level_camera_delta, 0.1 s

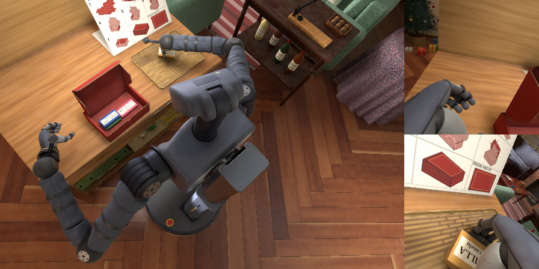R -31 1112 936, 1 100 0, 1 0 100, 54, tips 16 10 124, 21 79 125, 4 79 125, -12 79 122, -28 76 109. L -399 987 388, 36 67 65, 88 0 -48, 50, tips 15 -15 124, 21 -80 126, 4 -79 125, -12 -80 122, -28 -81 109. Base. Camera 1917, 15 91 38, 99 -16 0

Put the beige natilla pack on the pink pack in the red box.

R500494500500500500484t500513499i499494499m500496499r500499499l500501500 L500500500500500500501t500500500i500499500r500500500l500500500 B500500500
